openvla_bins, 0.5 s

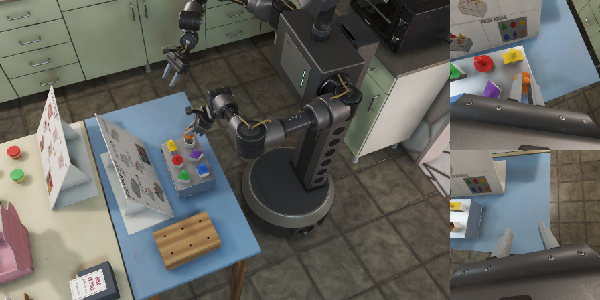R -252 -314 1826, -48 75 45, -59 -66 46, 52. L -151 -78 1692, -60 41 69, 11 -81 58, 13. Camera 1501, 2 -58 -82

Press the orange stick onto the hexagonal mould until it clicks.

128 128 128 128 128 128 120 128 144 150 128 128 128 15
